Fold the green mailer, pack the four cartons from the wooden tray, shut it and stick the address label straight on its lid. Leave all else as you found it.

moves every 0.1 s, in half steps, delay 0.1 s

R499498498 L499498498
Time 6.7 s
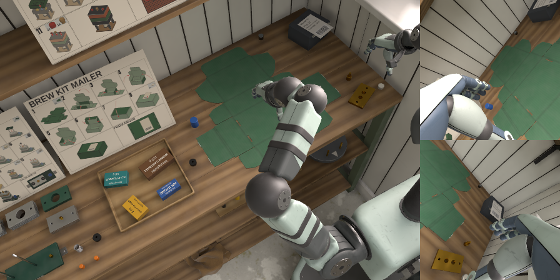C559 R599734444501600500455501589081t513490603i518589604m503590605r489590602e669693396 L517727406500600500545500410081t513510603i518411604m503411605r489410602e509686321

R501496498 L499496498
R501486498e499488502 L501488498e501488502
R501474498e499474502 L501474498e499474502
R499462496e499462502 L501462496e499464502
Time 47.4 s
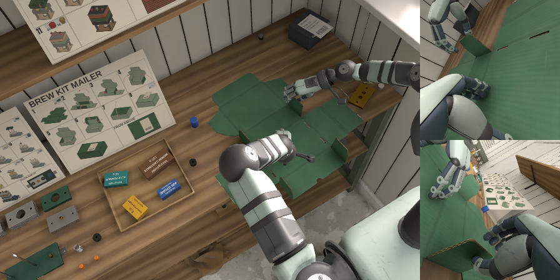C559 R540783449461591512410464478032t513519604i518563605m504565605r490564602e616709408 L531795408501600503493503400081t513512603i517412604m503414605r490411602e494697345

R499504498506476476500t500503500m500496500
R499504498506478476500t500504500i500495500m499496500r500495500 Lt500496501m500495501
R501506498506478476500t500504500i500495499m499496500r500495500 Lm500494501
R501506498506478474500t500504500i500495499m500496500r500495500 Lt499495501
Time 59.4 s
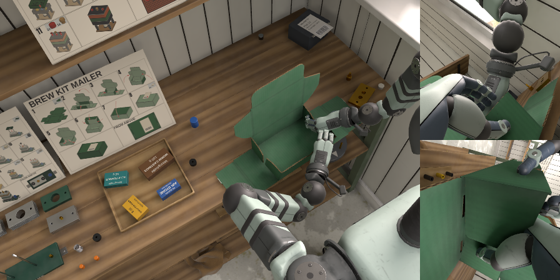C559 R554789430455559567417500445000t515535603i517545605m504547604r489545603e614696406 L563780404523562575482579441035t512484604i518437605m503437605r490436602e492738340

hold
R502506493504500501500m500498499
R502506493507500504500t503511496i500490496 Lt498496499
R503506495510500506500t502511496m500500499r500497499 L498498492t498497499i500499500m500498500r500499500e494508491
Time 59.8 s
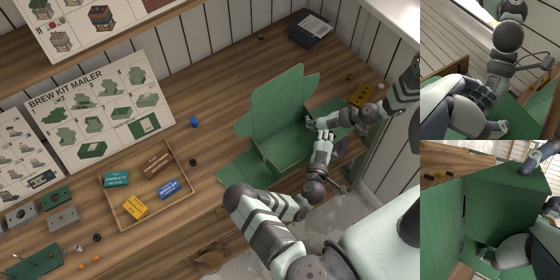C559 R554789430455558568417500445000t514534604i516545605m503546604r489545603e614696406 L563780404523562575482579441035t512484604i518437605m503437605r490436602e492738340

Rm500501500 L498502459t498501499i500495500m500495500r500495500e479534468
L491508426500500500500t498500500i500499500m500499500r500499500e464558441
Rm500498500 L466514416498500501500t501507501i500496500m500497500r500496500e446556419
L440516423496500501500t502504501i500499500m500499500r500500499e431534409
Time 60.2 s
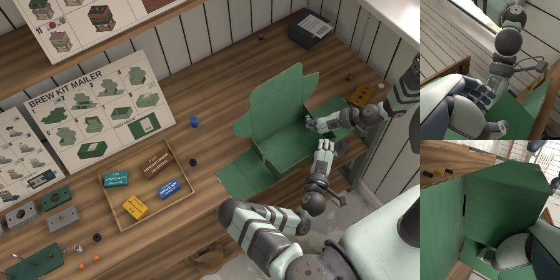C559 R555789430454556569417500445000t514534604i517545605m503546604r489544603e614697407 L561781393523562575482578440037t511484604i518434605m503434605r490433602e488745333

L431520427496500501500t502507501i500496500m500496500r500496500e430516405
L429522428496500501500t501502500i499500500m500499500r499500500e436502407
L429520428496502501500t500505500i500497500m500497500r500496500e442484420
L432520429496502501500t500502500i500499500m500499500r500499500e448474429
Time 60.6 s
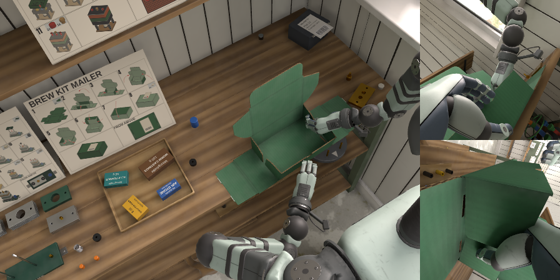C559 R554789430454556569417500445000t514534604i517545605m503545604r489544603e614697407 L545785377522565573481576438045t512489605i517432605m503431605r489431602e474750312

L430520429496500501500t500505500i500496500m500496500r500496500
L430520429494500502500t500501500i500499500m500499500r500499500
L432520429494500502500t500504500i500496500m500496500r500496500
L430522431496500501500t500502500i500498500m500498500r500498500
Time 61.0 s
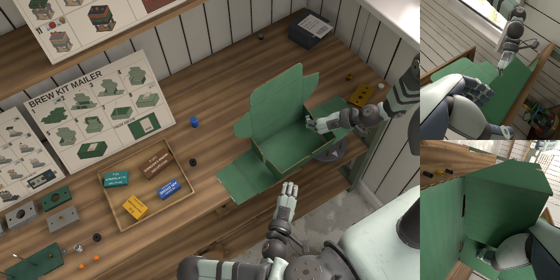C559 R554789430454556569417500445000t514534604i517545605m503545604r489544603e614697407 L529790361522568571480574435051t512493605i518429605m503429605r489428602e463743296

L427532443t500505500i500495500m500495500r500495500
L424540454502500499500t500506500i500494500m500494500r500494500
Rt502512495m500500499 L423550466508500498500i500495500m500495500r500495500e501506456
L423558475510500497500e512526460
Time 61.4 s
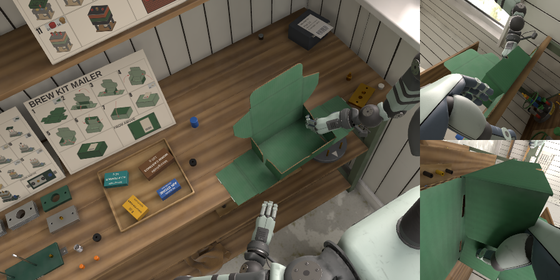C559 R554789429454556569417500445000t514534604i517545605m503545604r489544603e614697407 L513798349522567571480574436063t512498605i518423605m503423605r489422602e459737282

L420560480510500497500e518536466
L425554482510500497500e522542467
L455534487e517530477
L486510493500498500500
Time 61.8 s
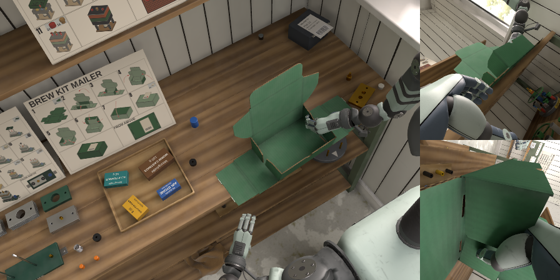C559 R554789429454556569417500445000t513534604i517545605m503546604r489544603e614697407 L496810345524561575482579442066t512500605i518421605m503421605r489421602e463744274

hold
hold
Rt502512495i500491496m500500501r501499500 L502500501
hold
Rt503522489i500485493m500495498r501497499 L502506508
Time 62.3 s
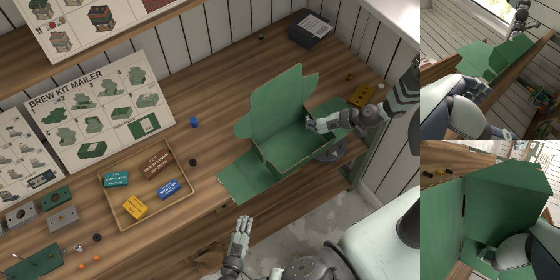C559 R554789429454556569417500445000t513534604i517545605m503546604r489544603e614697407 L495810345523561575482579441066t512500605i518421605m503421605r489421602e464745273

Rt505534478i499478487m501491495r501494498 L503518518e512520505
Rt506537474i499475485m501490495r501494497 L500526525501498502500e515524509
Ri499474484r501494497 L497524528e514524513
Rt506536474r501493497 L497514530
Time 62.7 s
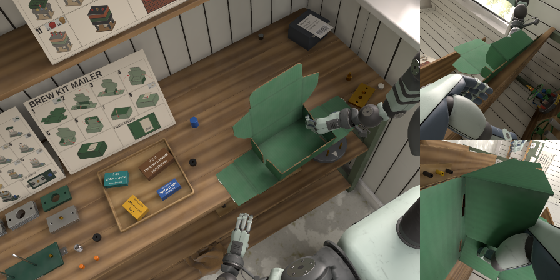C559 R554789430454556569417500445000t514536603i517545605m504545604r490544603e614697407 L495814348522561576482579441066t512500605i518421605m503421605r489421602e466749274

Rr500494497 L497502528
L497490521498502501500
L496478509496504501500
L496468501494506502500
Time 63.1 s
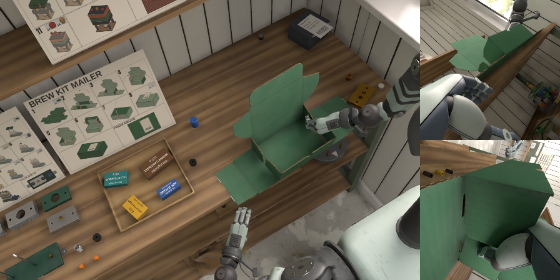C559 R554789430454556569417500445000t514536603i517545605m505545604r489544603e614697407 L494815354523562575482579441066t512500605i518421605m503421605r489421602e466750277

L498466499494508502500
L499468498494508502500
L499468498494506502500
L499460502493512506500i500501500r500501500
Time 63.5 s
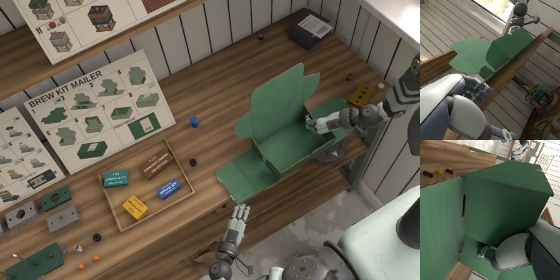C559 R554789430454556569417500445000t514536603i517545605m505545604r489544603e614697407 L493809354526565571478576439066t512500605i518421605m503421605r489421602e461741275

L496448507490522511500t501493501i500504501m500502500
L495442512489528513500t501482500i500510501m500506500r500502500
L496438516487530514500t502468497i500518500m500510500r500501500
L499440519488532516500t502470495i500517499m500510499
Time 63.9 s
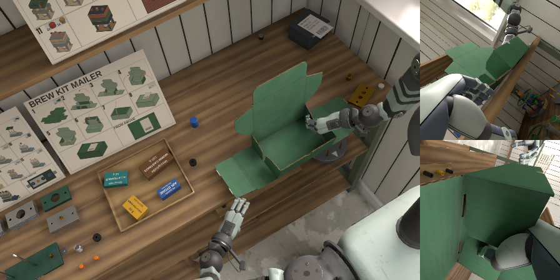C559 R554789430454556569417500445000t514536603i517545605m505544604r489543602e614697407 L492798355531572563464570438057t513494605i518425606m503423605r489423602e457727272

Ri498473483m499492496r501497499 L502444522488532518500t499513499i500492499m500497500
L502446524489530520500t499519501i500491499m500499500r500505500
L503448528489530521500t499524502i500488500m500495501r500502500
Ri498472482m501494497 L508452531489528521500t500502500i500504500m500506500r500510499
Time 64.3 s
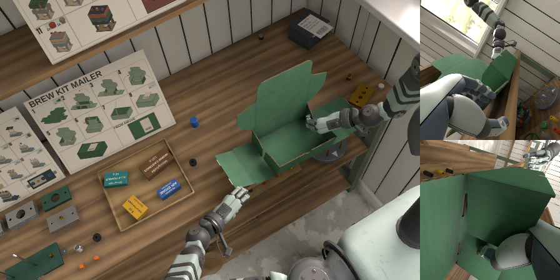C559 R554789430454556569416500445000t515536603i517546605m503544604r489541602e614697407 L492786359533581548441557444044t513486605i518430606m503427605r490426602e455715271

L509454535489526521500t500501500i500502500m500503500r500504499
R502508493 L513454540493518520500t500502500i500499500m500499500r499498500
L517458547494508518500t500506500i500494500m500494500r499490501
L521462550496502516500i500494500m500494500r500491501
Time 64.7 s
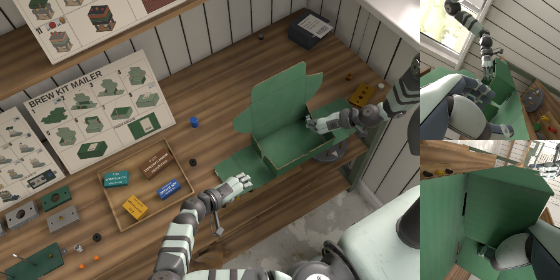C559 R554789429454556569416500445000t515537602i518546605m503545604r489543603e614697407 L493777366527589536423543452049t513492605i518430606m503430605r490434602e454705279

L522466552498500517500r500494500
L526470551498500515500
L530474552497500513500
L534478549498500509500
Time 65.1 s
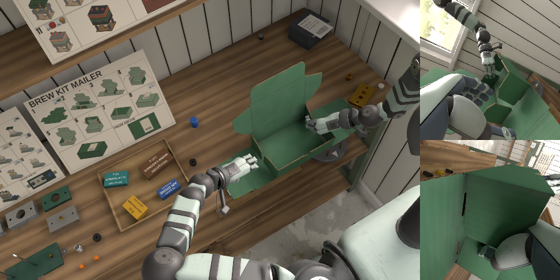C559 R554789429454556569417500445000t515537602i518546605m503545604r489543603e614697407 L497770377516593533418532452059t513496605i518424606m503425605r489425602e456698290

L538484544499500504500
L542488534r500499500
L543490524
Rt504535475i498472481 L544496519t500501500m500499500
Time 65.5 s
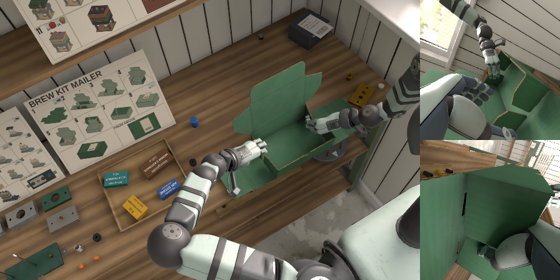C559 R554789429454556569417500445000t515537602i518546605m503545604r489543603e614697407 L505766387513594532417528452060t513497605i518424606m503424605r489424602e458695301

L542508520
L539518523499500502500i500499500
L535526522497500505500
L532532519496498509500
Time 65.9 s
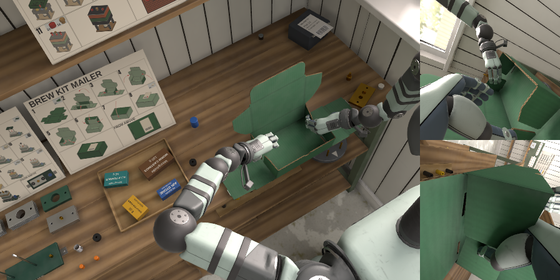C559 R554789429454556569417500445000t514537602i517546605m503545604r489543603e614697407 L514768392512594532417527452061t513497605i518424606m503424605r489424602e461695309

L529536515491496515500
L524538512489494520500i500499500r500501500
L519542509487494520500t500491500i500504500m500503500
L514542505490496515500t500499500i500500499m500501500
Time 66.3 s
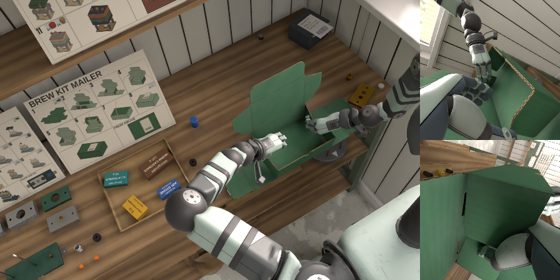C559 R554789429454556569417500445000t514537602i517546605m503545604r489543603e614697407 L519776395501597526416515448061t513498605i518423606m503424605r489424602e467695320

L504538499496498507500t500498500i500503500m500503500r500502500e512518522
L497532497t500490499i500506500m500505499r500505500e500526508
Rt503535475i498471481 L495524495t502472496i499516500m500509499r500504500e496520501
L494520493t502468493i499518498m500510498r500506500e499518502
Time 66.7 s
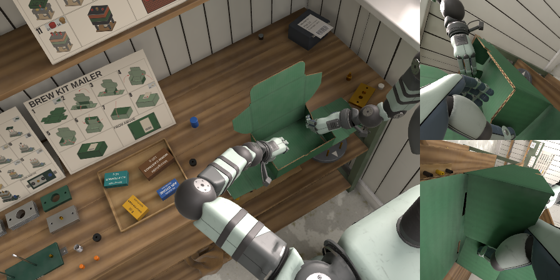C559 R554789429454556569417500445000t514537602i517546605m503545604r489543603e614697407 L520785396494598521416507446053t513493605i518427605m503427605r489426602e470697325

L494518493t504461484i500525494m500516497r500506500e498514501
L493512496t502479491i500515496m500512498r500510500e495514497
L490502501503502497500t502486492i500511496m500510498e492512492
L492496502505502495500t501497499i499506498m501503500
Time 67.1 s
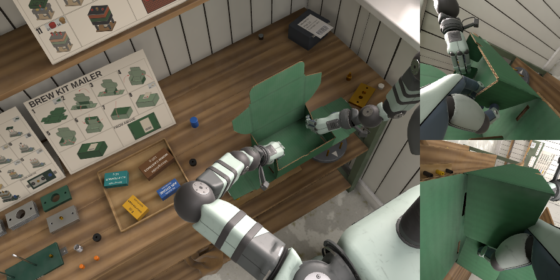C559 R554789429454556569416500445000t514537602i517546605m503545605r489543603e614697407 L519789395494598521416507446002t515459597i518448603m503441603r489434602e469700325

Lt500496500i500509498m501508500r500504500
Lt499501502i500505500m500506500r500507500
L502498501t499505504i500501501m500504501r500509500
Lt499507503i500498501m500501501r500508500
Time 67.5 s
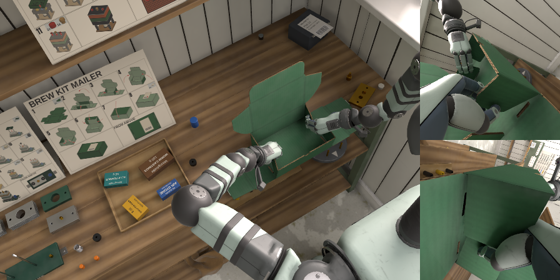C559 R554789429455556569416500445000t514537602i517546605m503545604r489543603e614697407 L518788395497597524416510447001t514461599i518450603m504445604r489441602e468701323

Li500498501m500501501r500507500
Lt499510502i500495501m500498500r501500500
Lt499510502i500496501r500495500
Lt499511502i500495501m500496500r500492500
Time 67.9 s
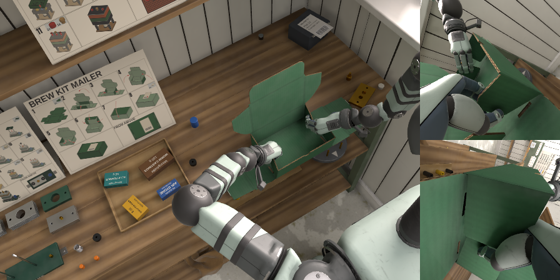C559 R554789429454556569416500445000t514537602i517546605m503545605r489543603e614697407 L518788396497597524416510447009t513469602i518448604m503446605r490450602e468701324

Lt500507501
hold
hold
hold
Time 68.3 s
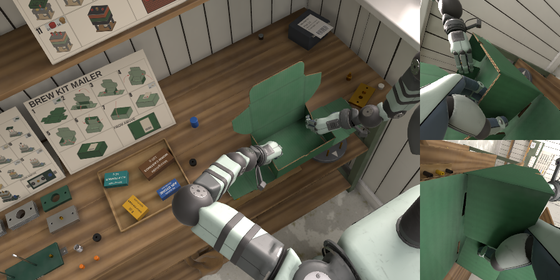C559 R554789429454556569417500445000t514537602i517546605m503545605r489543603e614697407 L518788396497597523416510447024t513479604i518443605m503442605r489442602e468701324

L495500495t500498500i500502500m500501500r500502500
Rt501530481i498474484m501496498r501497499 L492500492t500496500i500505500m500505500r500506500
Rt499524487i498478488m501498500r500498500 L494498493t500496500i500505500
Rt498520490i499481490m500499500r500499500 Lt500496500i500505500m500505500r500506500
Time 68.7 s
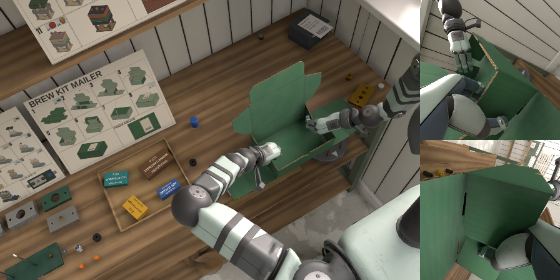C559 R554789429454556569417500445000t514537602i517546605m503545605r489543603e614697407 L517788395497597523416510447021t513478604i518445605m503443605r489444602e468701323

Rt498518492i499483492m499500500 Lt500497500i500506500m500505500r500506500
Rt498516493i499485493 Lt500497500i500506500m500505500r500506500
Rt498515494i500486494m500501500 Lt500496500i500506500m500505500r500506500
Rt499514494 Li500506500m500505500r500506500
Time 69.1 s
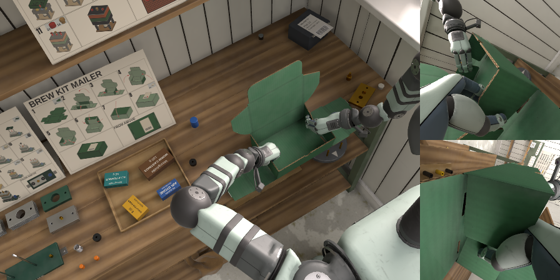C559 R554789429454556569416500445000t512536603i515546605m503546605r489544604e614697407 L516788395497597523416510447011t513474604i518451606m503450605r489451603e467701322

Rt500513494i502487494 Lt500496500i500505500m500505500
Ri499488495m501497498 Lt500496500m500505500
Rt498512495 Lt500496500m500504500
Ri498489495 Lt500497499i500503499m500501499r500503500
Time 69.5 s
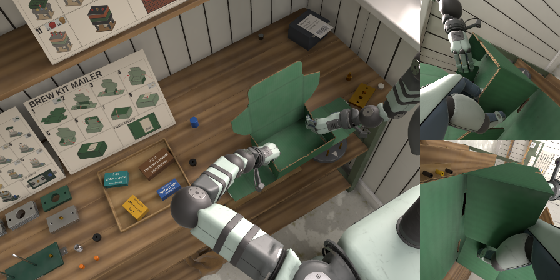C559 R554789429454556569416500445000t512535603i519545605m503546605r489544603e614697407 L516788395497597524416510447002t513470605i518457606m503455606r489457603e467701322

Lt500492497i499506498m500502498r500505500
Lt501487495i499509497m500503498
Rm500499500 Lt501486495m500504498
Rt499512495 Li499509496m501505498
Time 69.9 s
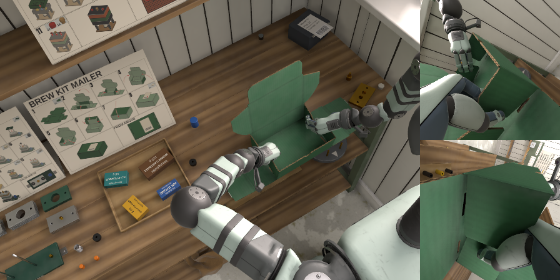C559 R554789429454556569416500445000t512534603i518545605m504546604r489544603e614697407 L516788395497597523416510447000t513469604i517458605m503456605r489461603e467701322

L504500493
L507500486
L508498483
L509498485
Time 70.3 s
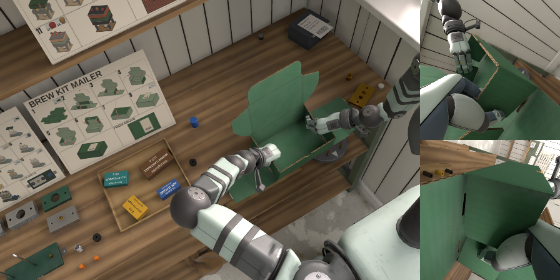C559 R554789429454556569416500445000t512534603i518545605m504546605r489544603e614697407 L517788393497597524416510447000t512469604i516458605m504456605r489462603e467701322

hold
Lt501491498i500507498m500502499
L501500498t500497499i500502499m500501499
Rt501513495i499490496m499500500 Lt500501500i500499500m500499500
Lr500499500
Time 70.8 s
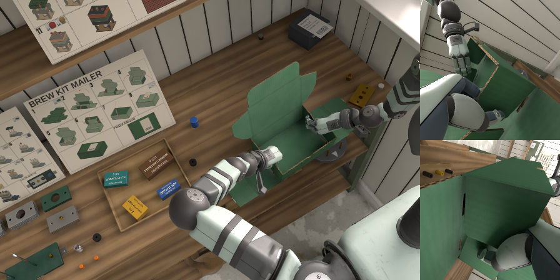C559 R554789429454556569417500445000t512534603i518545605m504546605r489545604e614697407 L518788391497597524416510447000t512469604i516458605m504456605r489462603e466700321

Lt500501500i500499500m500499500r500498500
Lm500499500
Lt500503500i500497500m500497500r500496500
Lt501507500i500492500m500492500r500492500
Lt501510500i500487500m500489500r499482502
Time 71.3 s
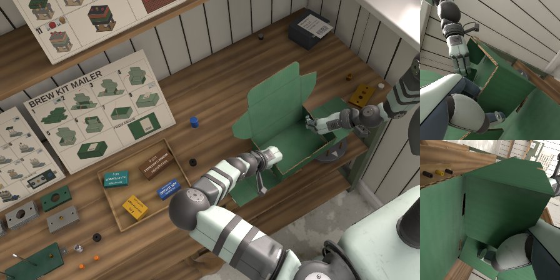C559 R554789429454556569417500445000t512534603i518545605m503546605r489545604e614697407 L518788391497597524416510447004t512471604i516456605m504454605r489460602e466701321

Lt500509500i501488500m500489500r500483500
Lt500505500
Lt500501500
hold
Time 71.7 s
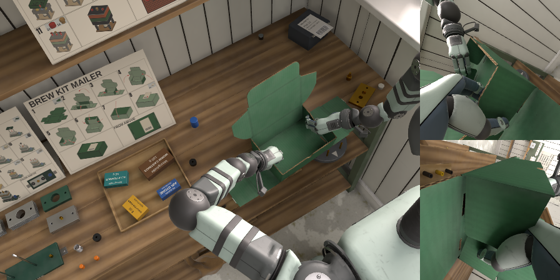C559 R554789429454556569417500445000t512534603i518545605m503546605r489545604e614697407 L518788391497597523416510447026t512481604i517443605m504442605r489442603e466701321

Li501499500
L500492500i501499500m500499500r500499500
Rt502513494m500501500r501497499 L501456496t500501500i500498500
L499422490499498498500m500499500r500499500
